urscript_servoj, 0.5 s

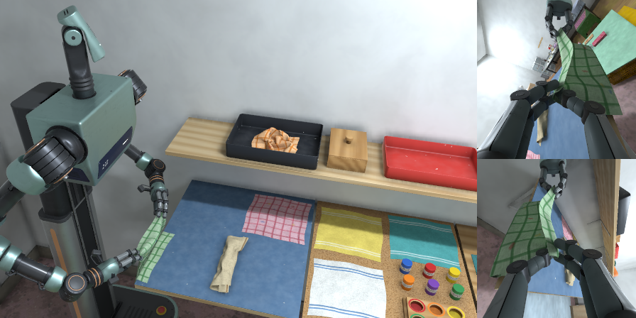R joints -52 20 111 113 -53 -98, 206 -116 879, 45 86 -22, 44 0 90, 0, tips 0 -7 146, 12 4 148, -12 2 147. L joints -52 17 111 109 -54 -97, 204 102 878, 45 -87 -22, -44 0 -90, 0, tips 0 5 146, 12 -4 147, -12 -2 148. Torso joints 781. Base. Camera 754 -1015 1975, -18 80 -56, 97 23 2
servoj([-0.9120, 0.3515, 1.9380, 1.9702, -0.9238, -1.7041]) # right
rq_move(255) # right
set_thumb([0.000, -0.007, 0.146]) # right
set_index([0.012, 0.004, 0.148]) # right
set_middle([-0.012, 0.002, 0.147]) # right
servoj([-0.9053, 0.2959, 1.9421, 1.9054, -0.9492, -1.6846]) # left
rq_move(255) # left
set_thumb([0.000, 0.005, 0.146]) # left
set_index([0.012, -0.004, 0.147]) # left
set_middle([-0.012, -0.002, 0.148]) # left
set_torso([0.781])
set_base([0.000, 0.000, 0.0000])

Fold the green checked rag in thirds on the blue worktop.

servoj([-0.8129, 0.3401, 1.9136, 1.8740, -0.9319, -1.5348]) # right
set_thumb([0.000, 0.010, 0.136]) # right
set_index([0.012, -0.011, 0.140]) # right
set_middle([-0.012, -0.010, 0.140]) # right
servoj([-0.8066, 0.2855, 1.9164, 1.8127, -0.9550, -1.5196]) # left
set_thumb([0.000, -0.012, 0.136]) # left
set_index([0.012, 0.009, 0.140]) # left
set_middle([-0.012, 0.013, 0.140]) # left
set_base([0.000, 0.000, -0.0002])
